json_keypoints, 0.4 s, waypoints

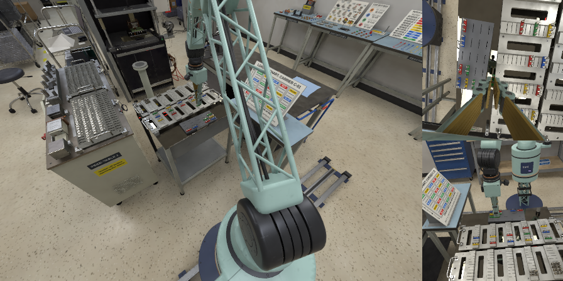R 853 -278 115, -1 0 -100, 100 3 -1, 6. Camera 43 167 795, 53 -36 -77, -56 -83 0
{"arm": {"points": [854.1, -277.2, 234.9, 840.3, -278.1, 114.9, 866.6, -277.4, 114.8]}}

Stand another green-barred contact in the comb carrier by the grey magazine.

{"arm": {"points": [911.4, -213.8, 220.3, 901.7, -214.4, 100.3, 921.7, -213.1, 100.4]}}
